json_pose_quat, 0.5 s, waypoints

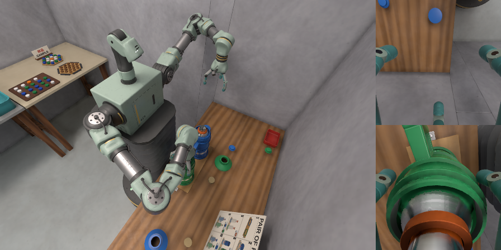R 351 -49 191, -1 -4 -100, -74 67 -2, 118, tips 0 -70 147, 57 31 147, -57 32 147. L 300 402 399, 0 0 -100, -86 -52 0, 120, tips 0 68 147, 59 -34 147, -59 -34 147. Base. Camera 548 -423 1025, -29 56 -78, 87 50 4
{"right": {"position": [0.351, -0.049, 0.191], "rotation": [0.013, 0.408, -0.913, 0.018], "gripper": 0.118, "thumb": [0.000, -0.070, 0.147], "index": [0.057, 0.031, 0.147], "middle": [-0.057, 0.032, 0.147]}, "left": {"position": [0.300, 0.402, 0.399], "rotation": [0.000, 0.870, -0.492, 0.001], "gripper": 0.120, "thumb": [0.000, 0.068, 0.147], "index": [0.059, -0.034, 0.147], "middle": [-0.059, -0.034, 0.147]}, "base": [0.000, 0.000, 0.000]}

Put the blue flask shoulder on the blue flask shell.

{"right": {"position": [0.353, -0.057, 0.287], "rotation": [0.012, 0.423, -0.906, 0.018], "gripper": 0.133, "thumb": [0.000, -0.075, 0.146], "index": [0.064, 0.036, 0.147], "middle": [-0.064, 0.037, 0.147]}, "left": {"position": [0.299, 0.402, 0.399], "middle": [-0.060, -0.033, 0.146]}, "base": [0.000, 0.000, -0.001]}
